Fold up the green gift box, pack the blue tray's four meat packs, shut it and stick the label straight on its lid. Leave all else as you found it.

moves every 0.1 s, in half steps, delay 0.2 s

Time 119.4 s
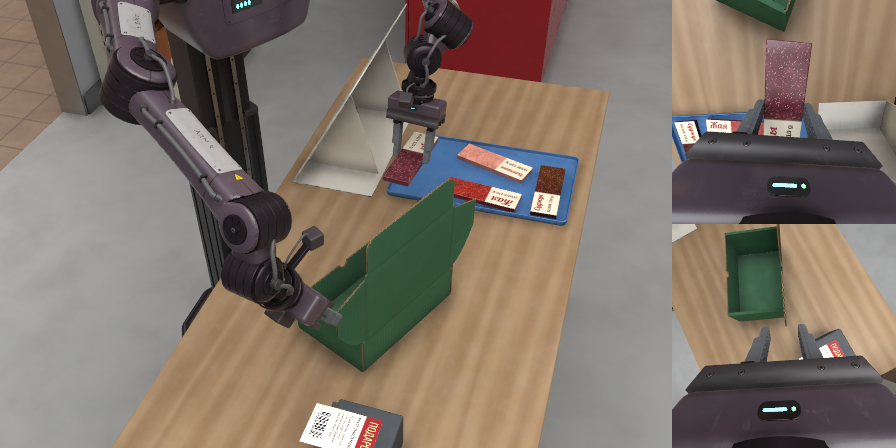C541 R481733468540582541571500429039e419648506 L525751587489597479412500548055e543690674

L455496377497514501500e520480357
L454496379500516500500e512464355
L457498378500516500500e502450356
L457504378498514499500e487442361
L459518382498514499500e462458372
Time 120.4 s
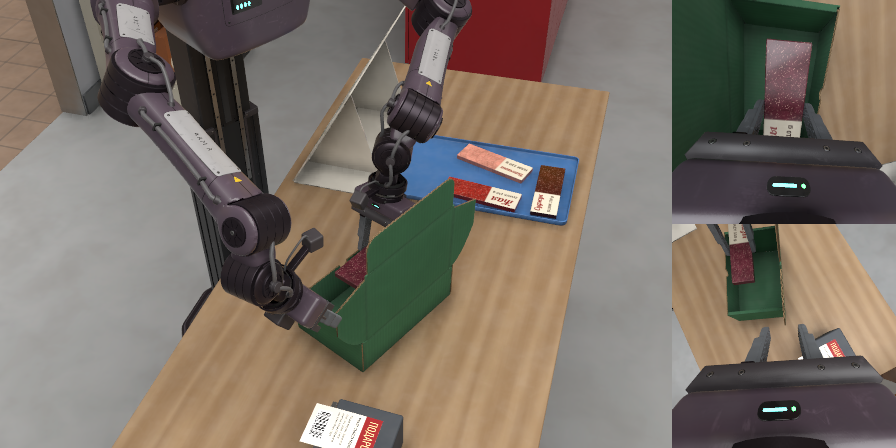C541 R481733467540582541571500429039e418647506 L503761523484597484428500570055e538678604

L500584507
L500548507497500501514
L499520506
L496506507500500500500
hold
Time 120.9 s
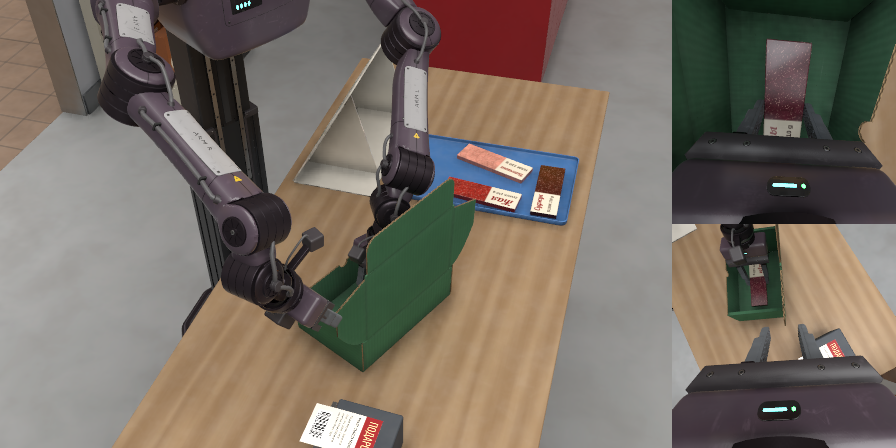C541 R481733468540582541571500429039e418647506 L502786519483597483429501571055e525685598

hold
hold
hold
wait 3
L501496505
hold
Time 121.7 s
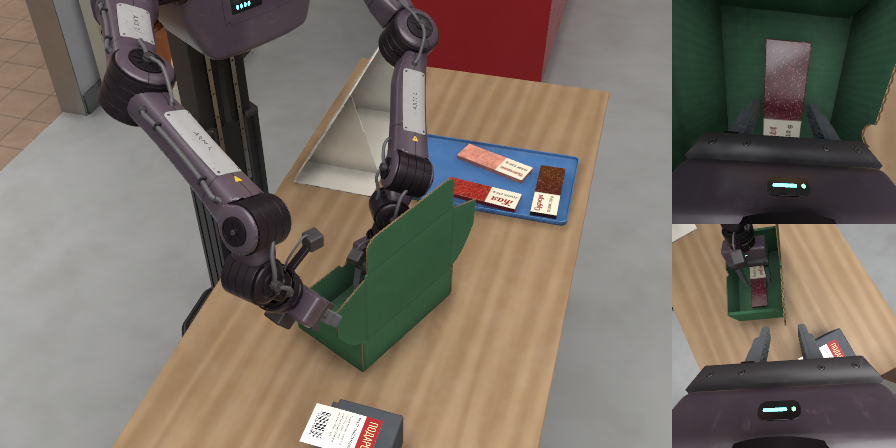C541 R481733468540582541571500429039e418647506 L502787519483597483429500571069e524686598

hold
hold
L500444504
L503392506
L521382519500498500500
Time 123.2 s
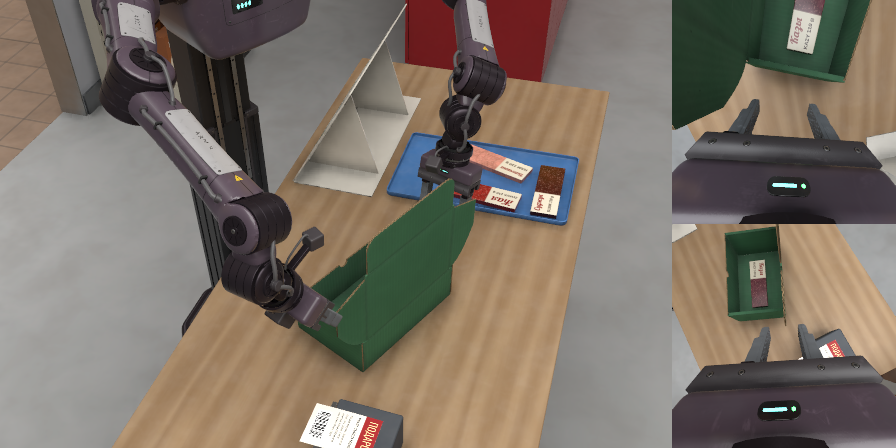C541 R481733468540582541571500429039e418647506 L540760551485597481422500562069e556677635

L596494582500492500500
R497498505 L595500580500490500500
L596508578500488500500
L595522575500486500500
L595534571500486500500
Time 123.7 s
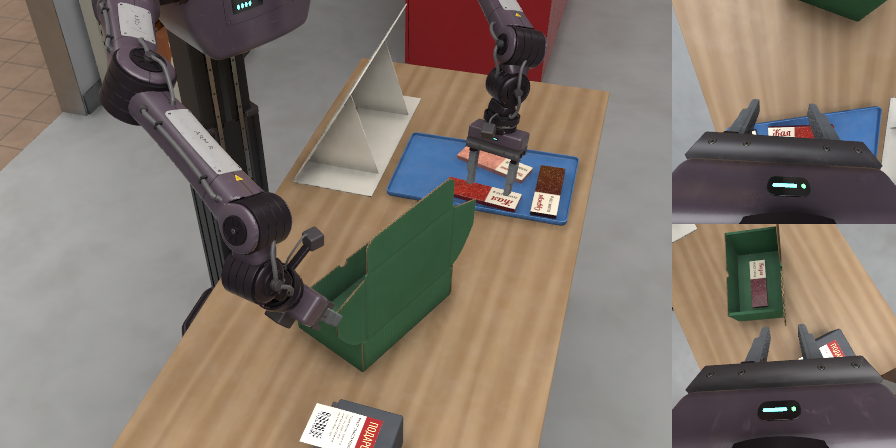C541 R481733468540582541571500429039e418648506 L567759574487597479416501555069e561669656

L595544568500484500500
L594548565500482500500
L592550564500482500500
L585546560501484498500
L551526536501490498500
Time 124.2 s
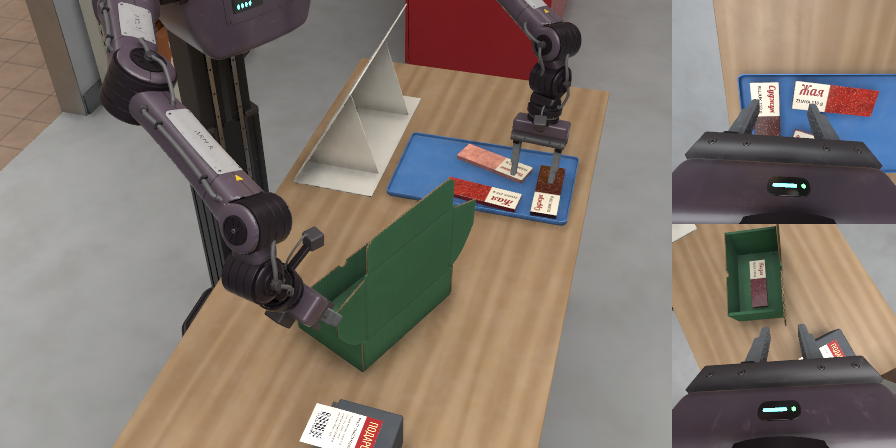C541 R481733468540582541571500429039e418648506 L594771592489597478409500541069e560669661

L515506511
hold
L495496501
L498500503501498498497
L505520507
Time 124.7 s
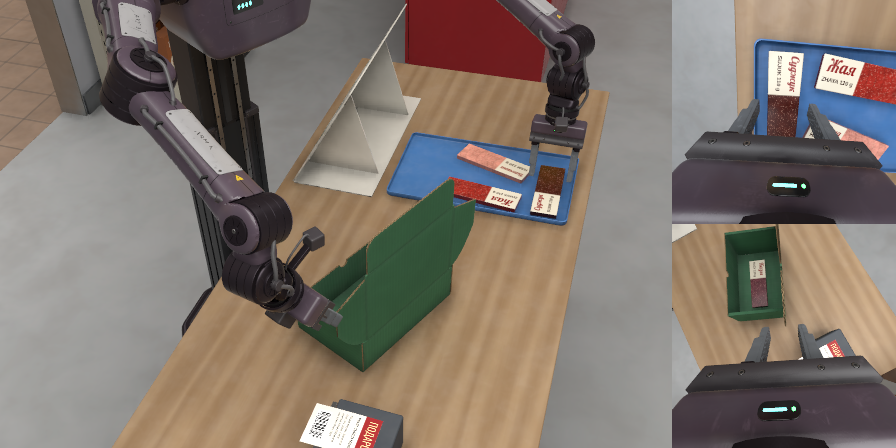C541 R481733468540582541571500429039e418648506 L603776599491597477407500536069e560671657

L510540510
L505540507
L498528503
L492514502
L488502505
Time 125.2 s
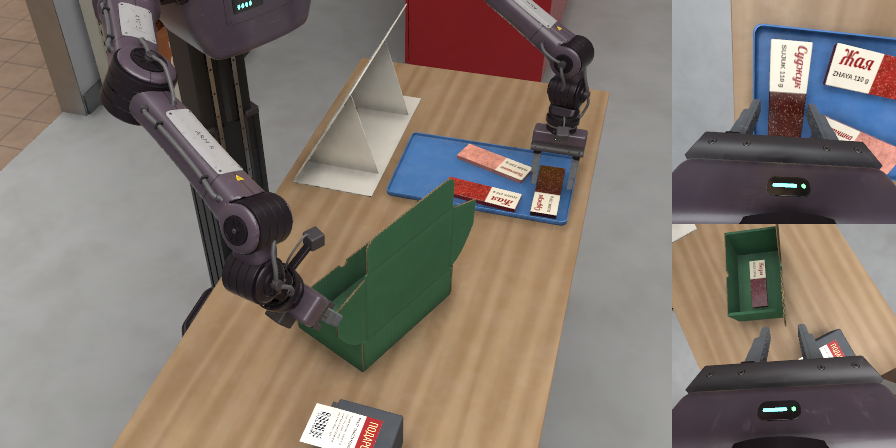C541 R482733468540582541571500429039e418648506 L605784600492597478406500535066e559675652

L491502504
L495504504
L497504501
L497500501
hold
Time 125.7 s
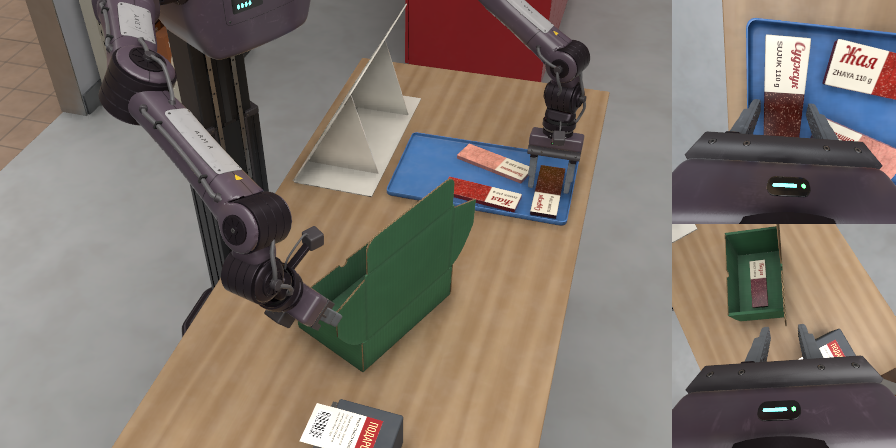C541 R481733468540582541571500429039e418648506 L604786601492597478406500535066e558676652

L495496501500500500460
L496498502500500500460
L497498501498500499460
L496498500
hold
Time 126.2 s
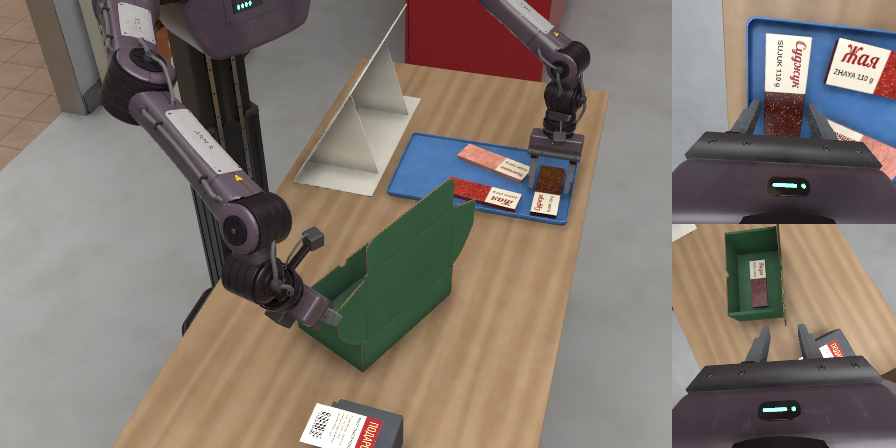C541 R481733468540582541571500429039e418648506 L604786601492597478406500535066e558676651

hold
L497496501500500500460
L496496502500500500490
L496498502500500500490
L497498501500498500490
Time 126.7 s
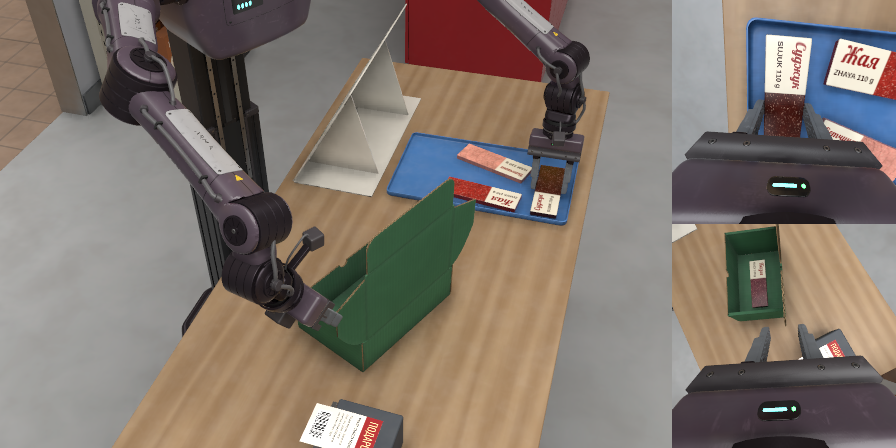C541 R482733468540582541571500429039e418648506 L604786601492597477406500535055e558677652

hold
L495496501500500500500
hold
L497498501
hold
hold
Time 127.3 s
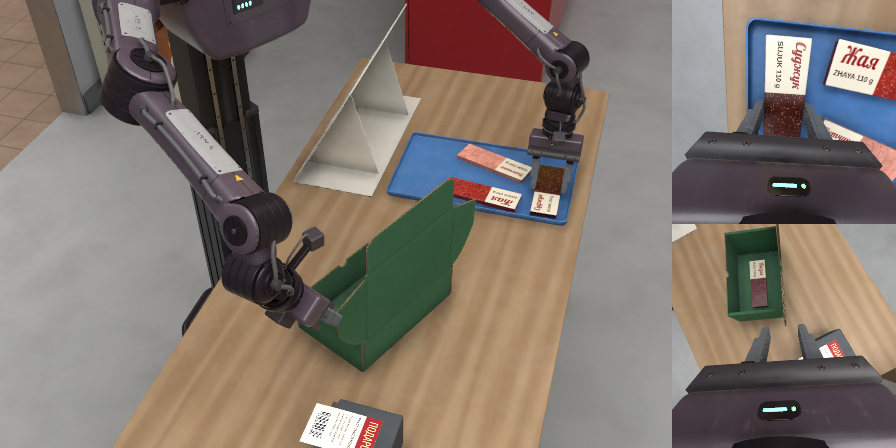C541 R482733468540582541571500429039e418648506 L604786601492597477406500535055e558677652

hold
hold
L495496501
L491496500
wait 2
L484446491500502500500
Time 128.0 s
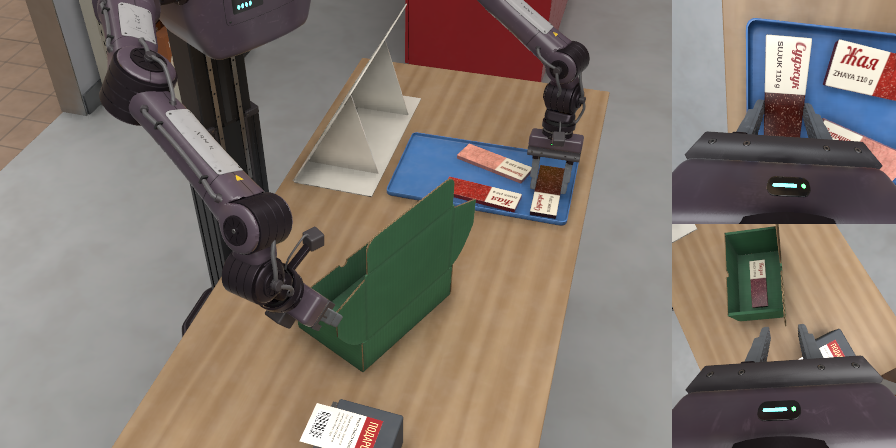C541 R482733468540582541571500429039e418648506 L604786600492597477406500535055e558677652

L467396477500504500500
L442390460500506500500
L420406443500510500500
L413416434500510500500
L413418430499510502500e509480489
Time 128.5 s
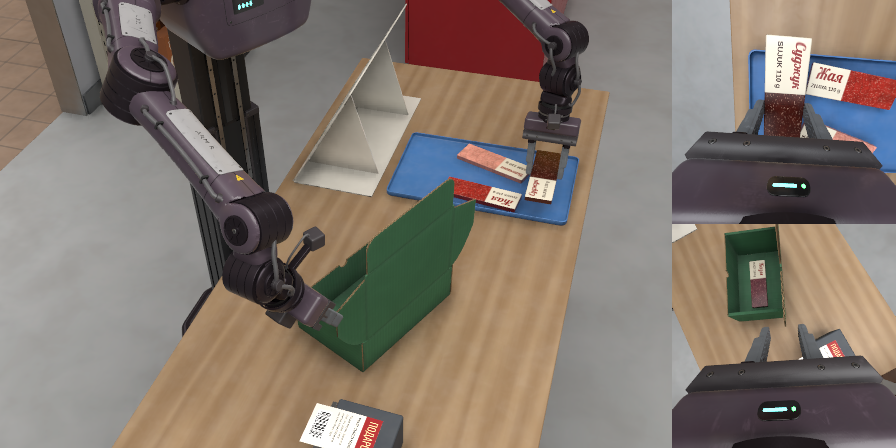C541 R482733468540582541571500429039e418648506 L597770595492597477407501537055e560669663

L413418430499510502500
L414418432500510500500
L411418433500512500500
L411418433500512500500e512482442
L409428430499512502500e515464433
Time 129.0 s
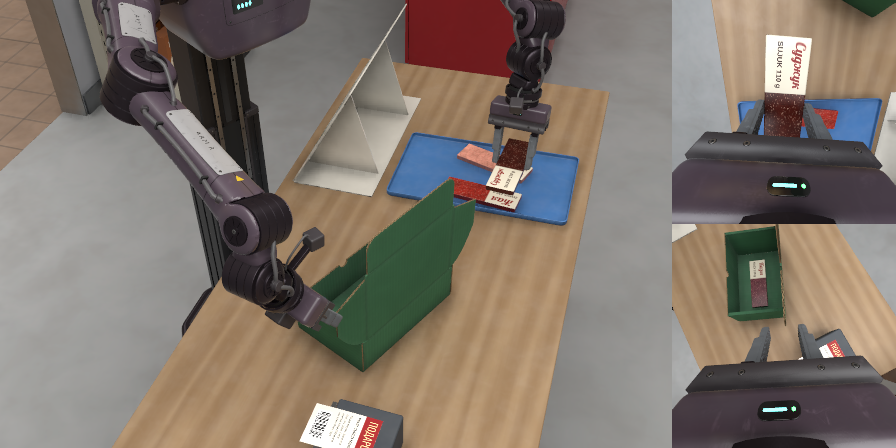C541 R482733468540582541571500429039e418648506 L574748577490597478411501546055e562664662

L406444428499512502500e513456420
L402480426502512501500e505468411
L401516423500510500500e492496401
L400542425500512500500
L404554427500512500500
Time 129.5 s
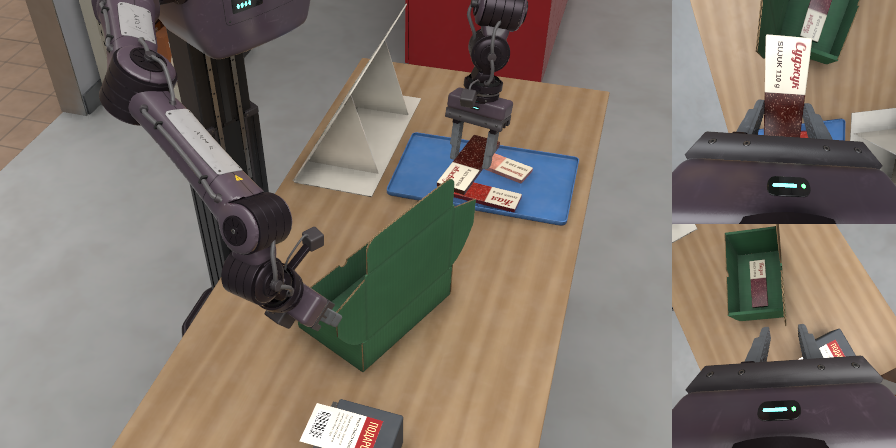C541 R481733468540582541571500429039e418648506 L548733557487597480417500555055e564656643

L405556429500510500500
L406554428497510501500
L406556428497512501500
L406558430498512499500
L415568435498510499500
